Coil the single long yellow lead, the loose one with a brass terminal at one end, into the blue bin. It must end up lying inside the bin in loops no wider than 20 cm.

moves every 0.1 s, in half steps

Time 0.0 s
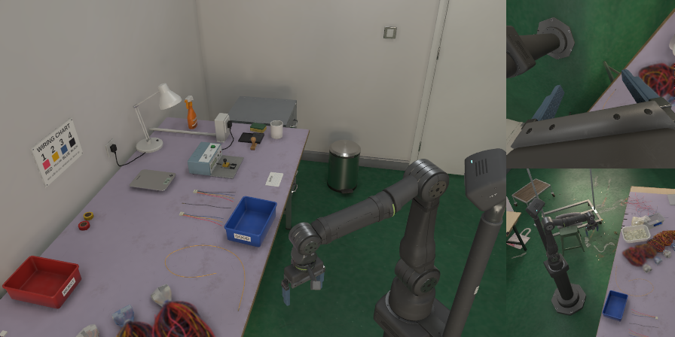C535 R529768470500600500414500450110

R500500500500500500460
R493510508500502500460
R481524519500506500460
R467542536500512500500
R454558549500518500460
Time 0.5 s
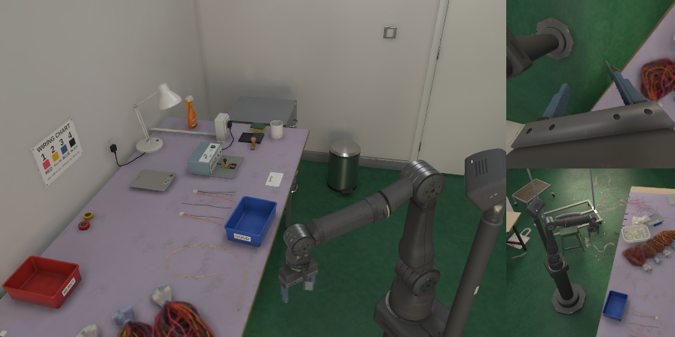C535 R524774475500600500411500455072

R445568558500520500460
R443570559500520500476
R446566560501520502500
R444564561501522502500
R444564561500520500500
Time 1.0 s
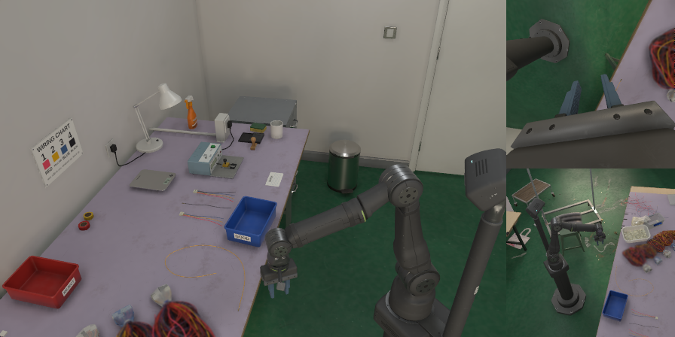C535 R510792491500600500404500473040

R441566560500520500500
R441566560501520502500
R445564558501520502500
R444570561501522502500
R443572559501520502500
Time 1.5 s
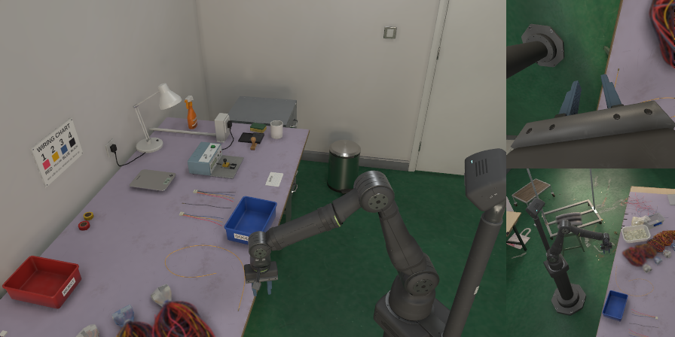C535 R495810507500600500400500491040

R442576562500520500500
R443576559500520500500
R442582562501522502500
R445584558501520502500
R447584555500518500500
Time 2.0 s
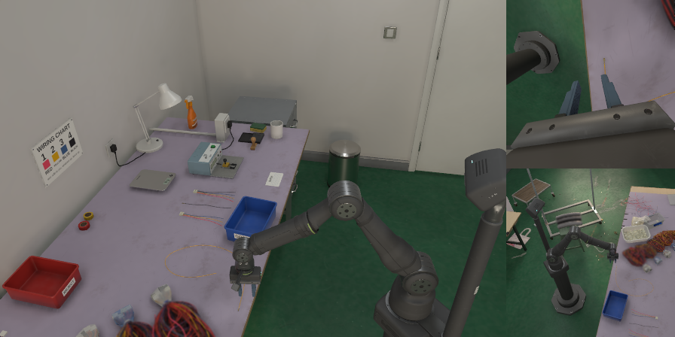C535 R480831523500600500400500509040

R451584553500518500500
R461568541501514502500
R471550531501510502500
R485526515501506502500
R495512507
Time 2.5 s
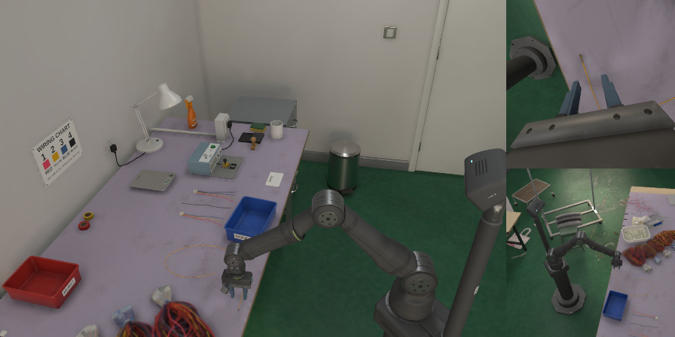C535 R473845531500600500402500519040

hold
hold
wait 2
R500500500500500500482
R502504499
R504508500500498500500
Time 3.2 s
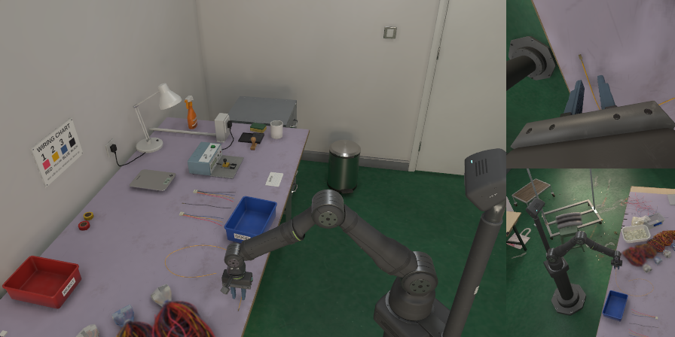C535 R473845531500600500402500519027

R504510500
R505508502502498499500
R505508502502498499500
R504510500500498500500
R503510501
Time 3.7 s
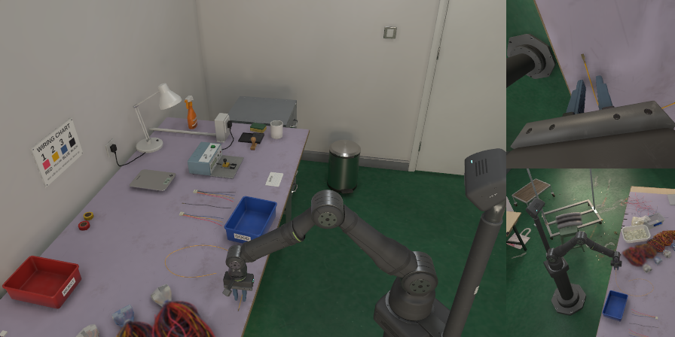C535 R474847531500600500401500517022

R500510500
R500510500
R500512500
R500512500
R500512500
R500500500
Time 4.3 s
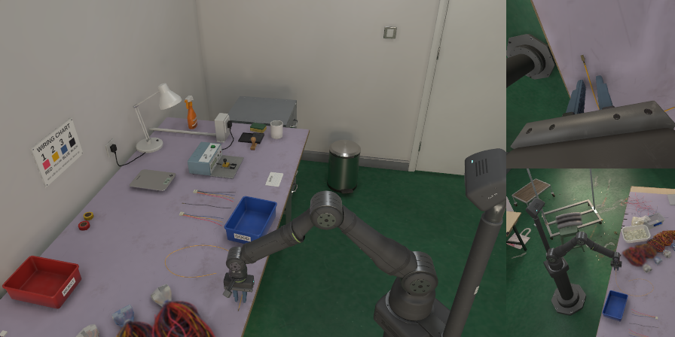C535 R474849531500600500401500517022

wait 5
R500500500500500500478
hold
hold
hold
hold
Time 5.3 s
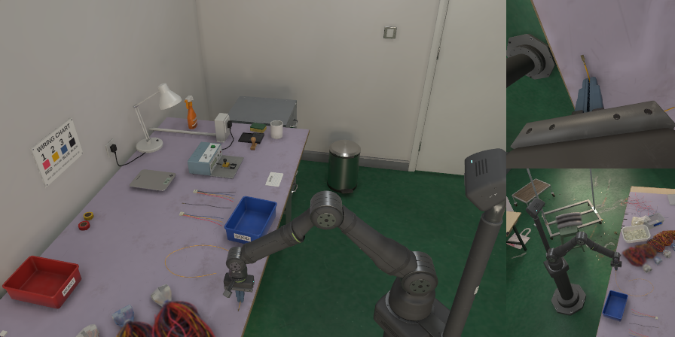C535 R474849531500600500401500517000

hold
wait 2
R500488500501498506500
R501474502501498511500
R502450504501500511500
R501432506501500506500
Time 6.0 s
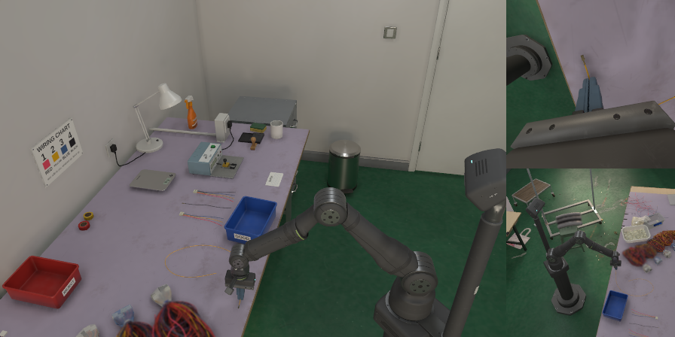C535 R474844532495600501401495516000

R501410511502500508500
R499398516501502511500
R496392522500506513500
R492392527501510515500
R487388536501514520500
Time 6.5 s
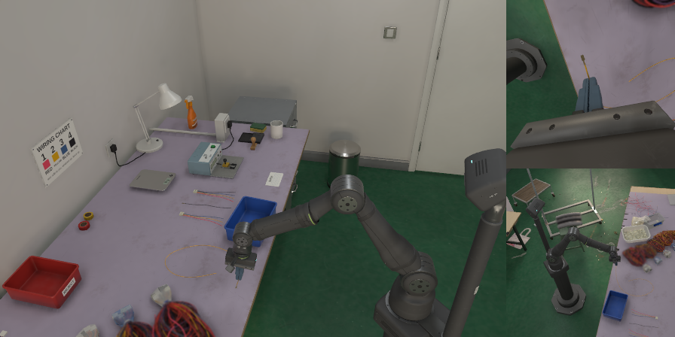C535 R474819536484599502403484520000

R485388544502518521500
R483390550500522522500
R481386553500526525500
R479388559499530528500
R480386560498532530500
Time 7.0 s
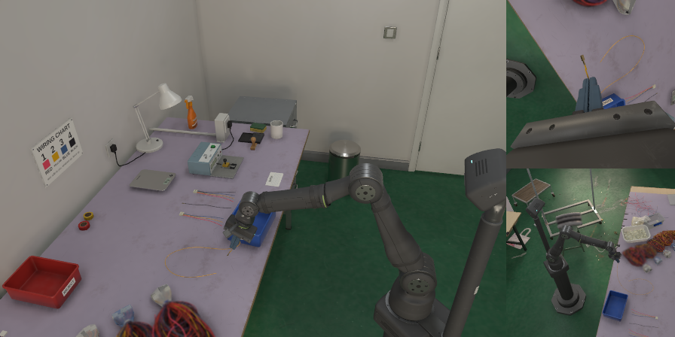C535 R469789549464593508415464539000

R479386563497532533500
R478382566495534534500
R479380568495534537500
R481380567495532537500
R483378563495530537500
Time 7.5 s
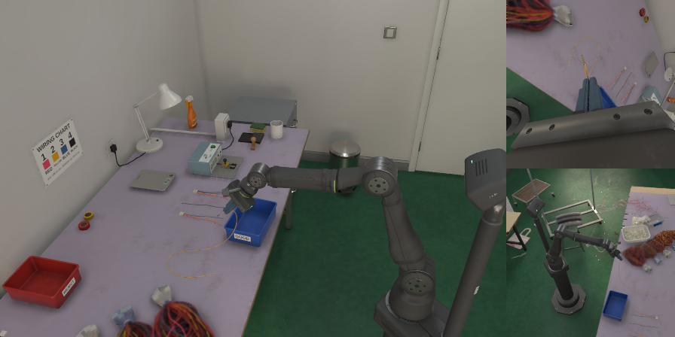C535 R464758566441579519445444562000

R486378564494528535500
R492376558494524532500
R495372559496522531500
R499374550500518530500
R503372548501516529500
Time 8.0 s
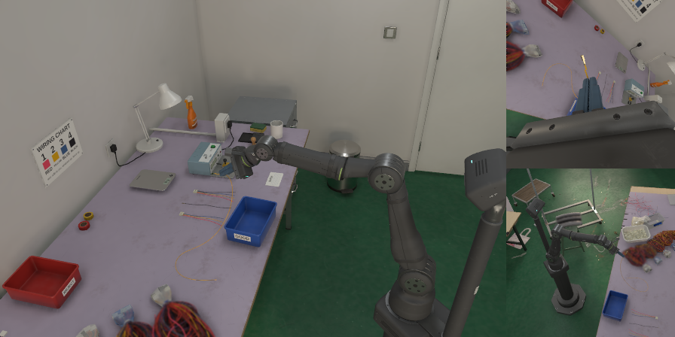C535 R462725582426560530478436573000

R509370543503512528500
R512368541507510526500
R519370535508508523500
R520372534509508522500
R526374536512506523500
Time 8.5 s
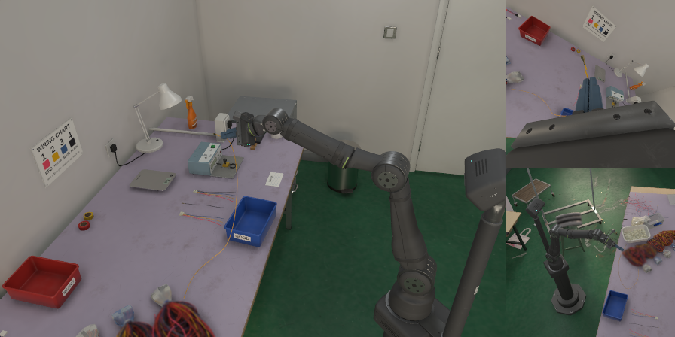C535 R466691592418541540499430571000

R526378536515506524500
R529384537515506524500
R529390539515508524500
R531398542515508524500
R532406549513510525500
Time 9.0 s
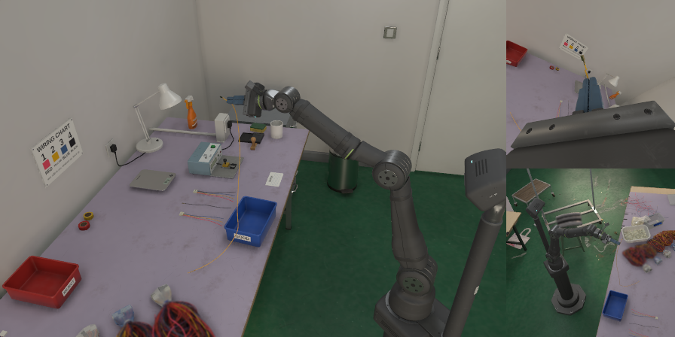C535 R474661602414517548519423561000

R532418556509510525500
R530428561506510524500
R528442571501512524500
R526454579498512526500
R524470589493512526500
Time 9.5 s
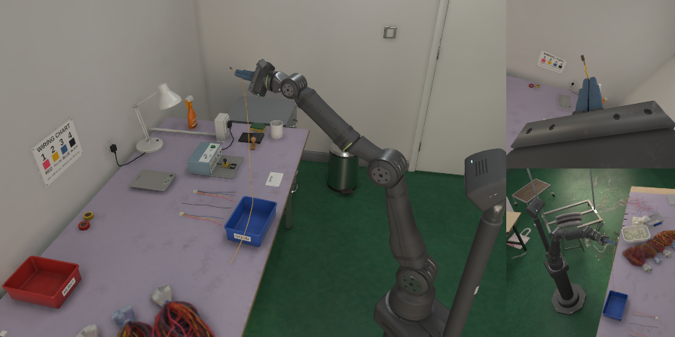C535 R481645616417499556538426555000

R523482599490510528500
R520494607485510531500
R517504613483508532500
R513514615483506532500
R516520620484504533500
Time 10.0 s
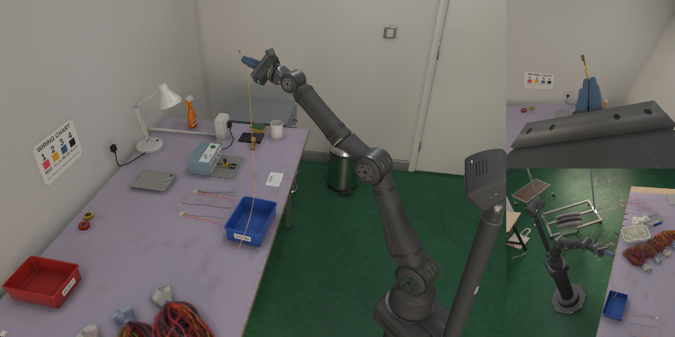C535 R486642643424485564560446559000

R513522606486502530500
R512522595489500526500
R509518568493496517500
R509516543497496511500
R507506514498498505500
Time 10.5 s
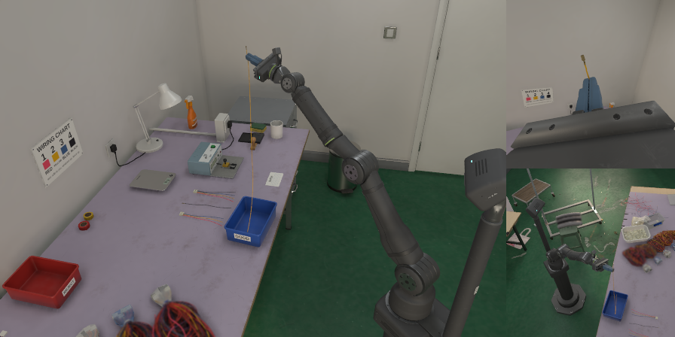C535 R490648668428476565569467564000

hold
hold
hold
hold
hold
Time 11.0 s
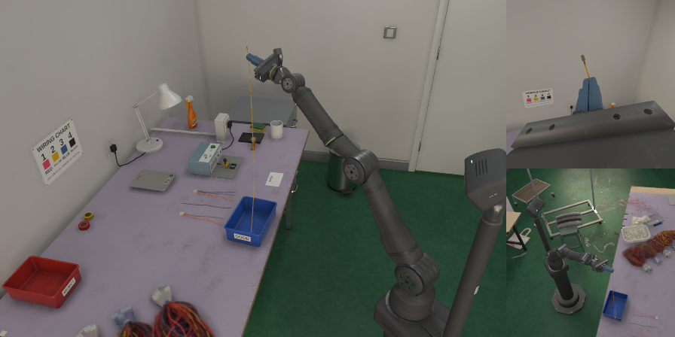C535 R490648668428476565569468565000

R488510495493492504500
R473520487484486508500
R450538479473478514500
R432550470465474519500
R425564465457474518500
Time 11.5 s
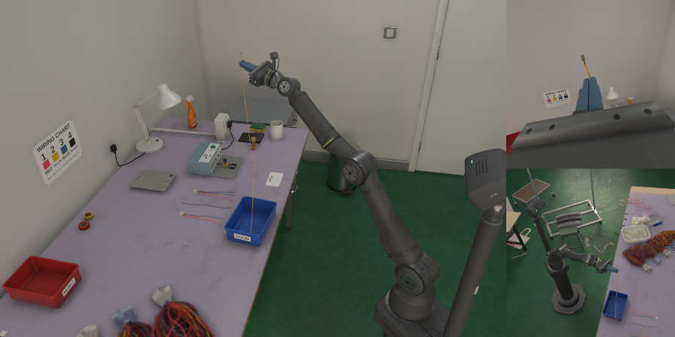C535 R481656664421479558561487578000

R426570458457476513500
R433574454463478506500
R445574459471482497500
R462570461478486489500
R473572462482488482500
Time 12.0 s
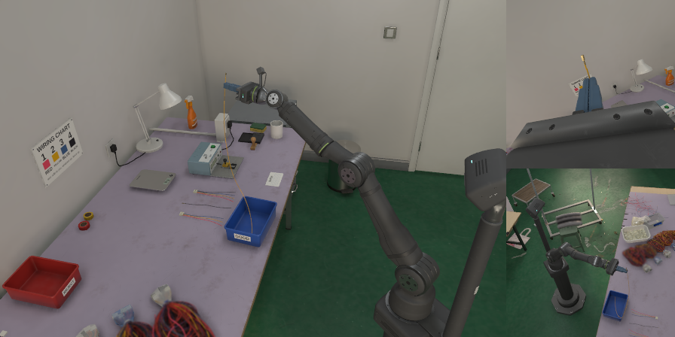C535 R465674654413493548547514587000

R490568464484492479500
R501566468487494475500
R513568473488494473500
R522566477490496472500
R531568481493496465500
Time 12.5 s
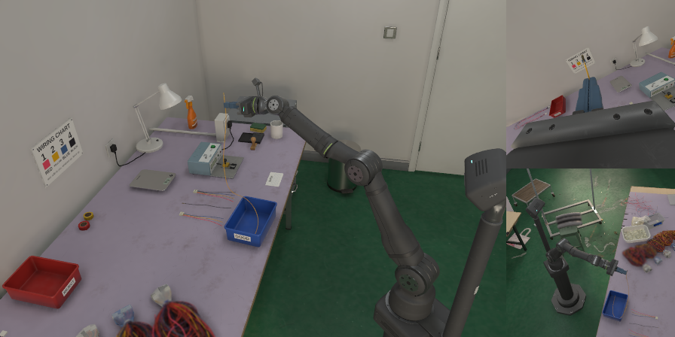C535 R466692646411518543545515588000

R535568484499496460500
R538568491506494456500
R540566490513492452500
R543566496518488448500
R544562497521484446500
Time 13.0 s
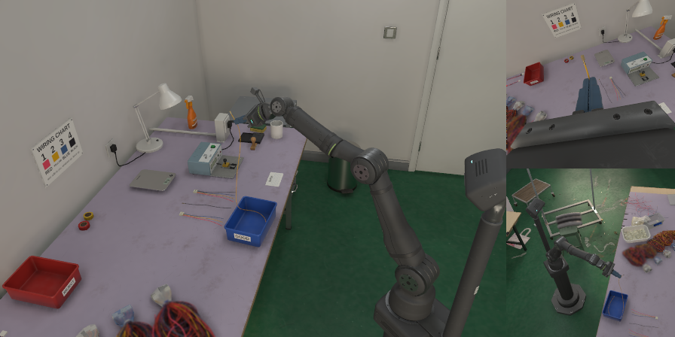C535 R476709643422549540541491591000

R545562504526480446500
R545556504528478447500
R545552504530474450500
R543548504532472454500
R539548506530470457500
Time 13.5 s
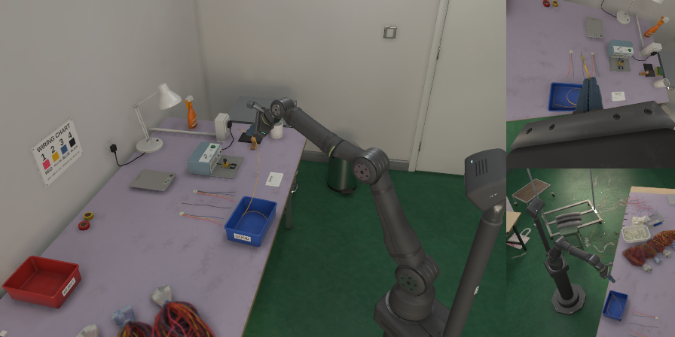C535 R486723643440569541513457590000

R535546506529468460500
R533548507531464464500
R529546503530462466500
R523550501530460466500
R516550501529460469500
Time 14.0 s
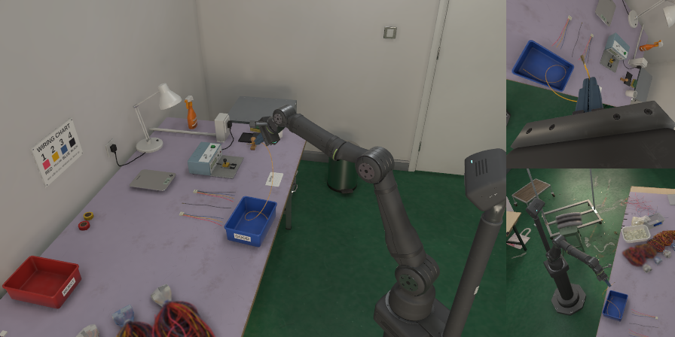C535 R495736645452576544464437569000

R511552499529456469500
R507554496527454470500
R502560495526452468500
R499564494524452469500
R494568492523450467500
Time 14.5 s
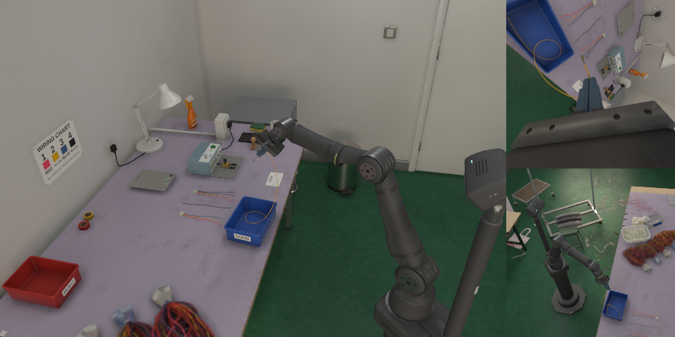C535 R497751644455578544426440530000

R493570490523448466500
R486574487521446466500
R486576487519446467500
R484578486516446467500
R483580484514446466500
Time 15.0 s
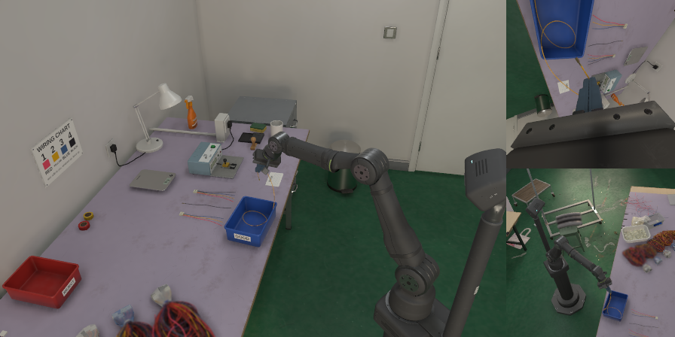C535 R494771641460584538409465479000

R479580482510446468500
R478582480508446469500
R476584481507446469500
R476580481507446471500
R476580481506446472500
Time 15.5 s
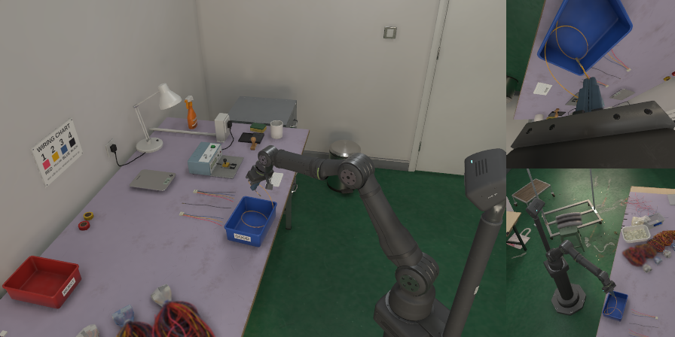C535 R488792636469591527424493436000

R479576482504448473500
R485556488500460478500
R490538489498472483500
R495520496497486490500
hold
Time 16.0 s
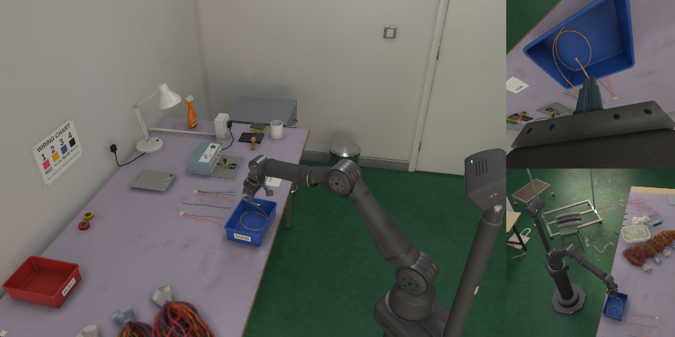C535 R484805633478596518448504415000

hold
hold
hold
hold
hold
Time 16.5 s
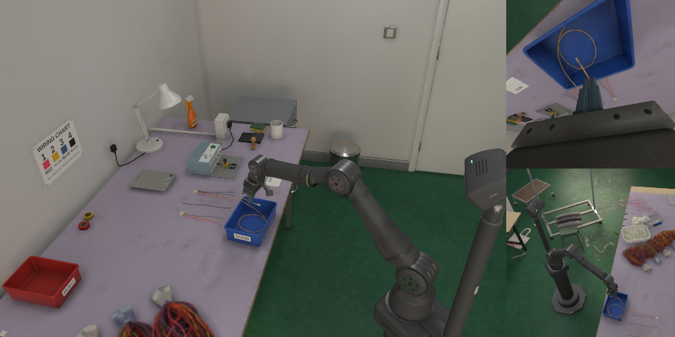C535 R484805633479596518448504415000

R496516497499488494500
R493536495496474488500
R488558490496458484500
R489570488495446482500
R492578484494440480500
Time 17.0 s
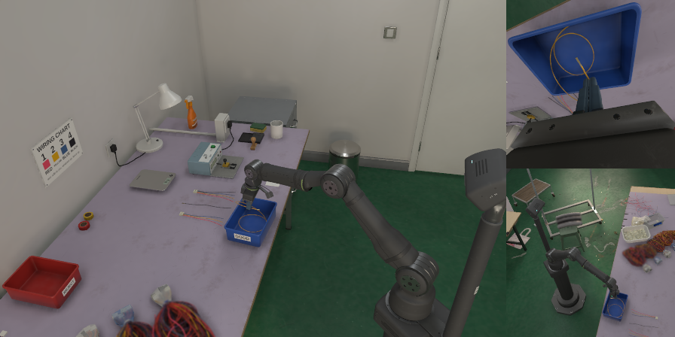C535 R483814631484598512468506405000

R497574486493438483500
R501568484494436485500
R507568483495432487500
R513560477496428488500
R520554478497428490500
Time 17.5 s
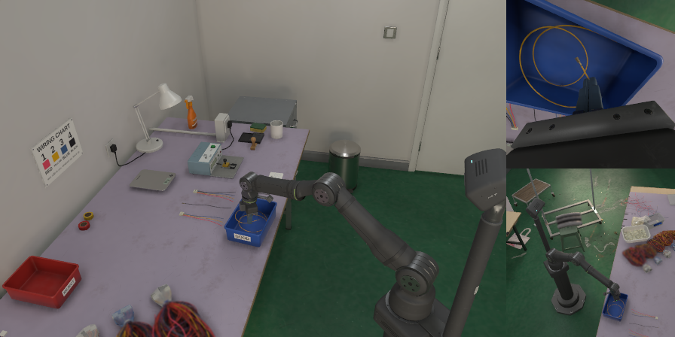C535 R483833627496600500533501405000

R525550475498426492500
R528544476499428494500
R527536479500434496500
R523530483500444496500
R517520489501460497500
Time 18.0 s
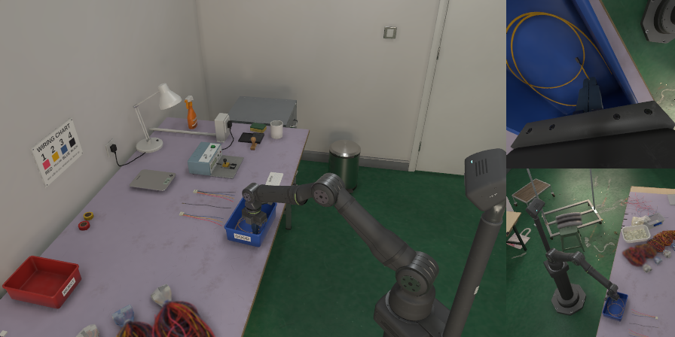C535 R490844621502600498580497441000

R511514492501474497500
hold
hold
R500500500500500500500
hold
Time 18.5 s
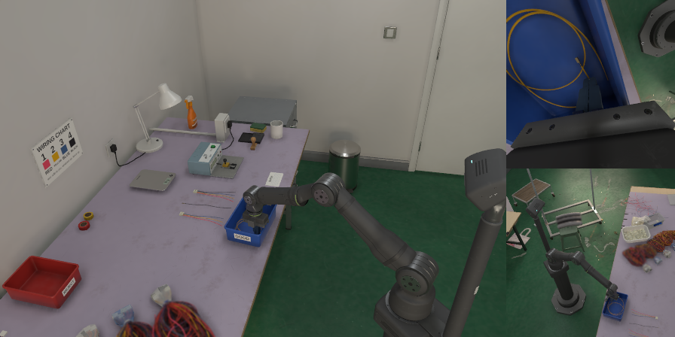C535 R491846620503600499587496450000

R500500500500500500515
hold
hold
hold
hold
hold
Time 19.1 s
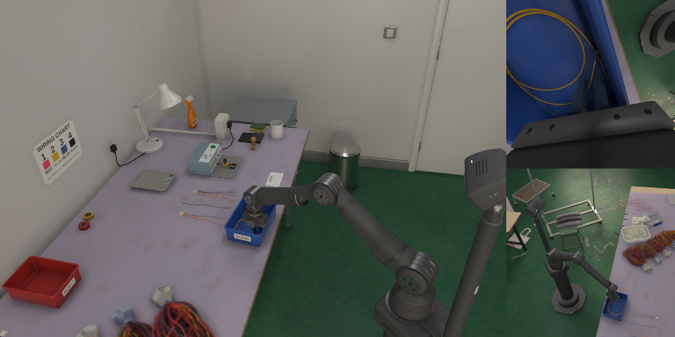C535 R491846620503600499587496450015

R500498500
R500486500
R500466500
R496440502501500502500
R495418503501500502510
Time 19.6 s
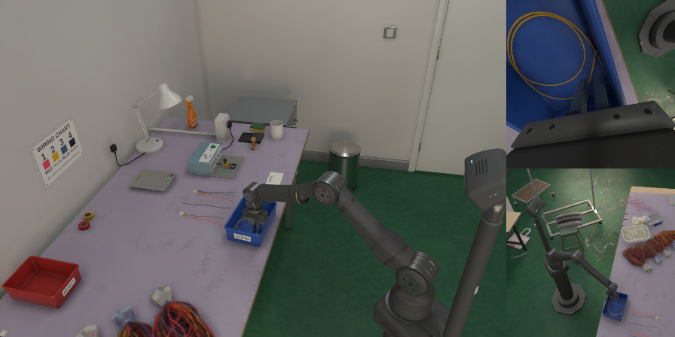C535 R491840620503600499587497450015

R492402506501500502500
R489400510499500503540
R488402511499500503540
R484398513501500502540
R481402515501500502540
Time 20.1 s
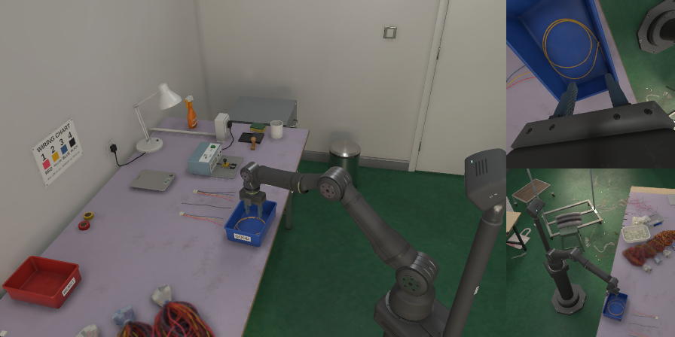C535 R489816622501600499587499450054

R480410517501500502540
R485430515500500500528
R489454510500500500500
R494478505
hold
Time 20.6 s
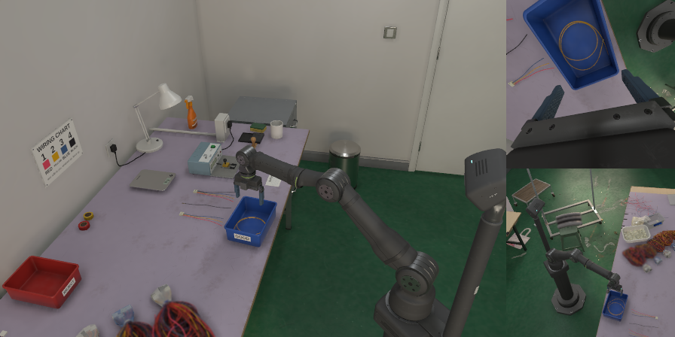C535 R485797626500600500587500450110

hold
R500500500
hold
hold
hold
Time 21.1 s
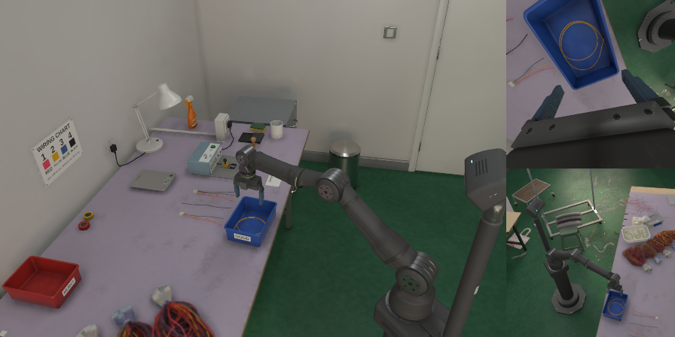C535 R485798626500600500587500450110

hold
hold
hold
hold
hold
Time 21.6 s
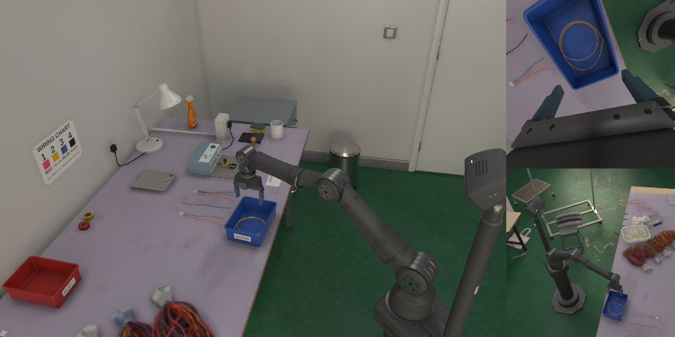C535 R485798626500600500587500450110

done
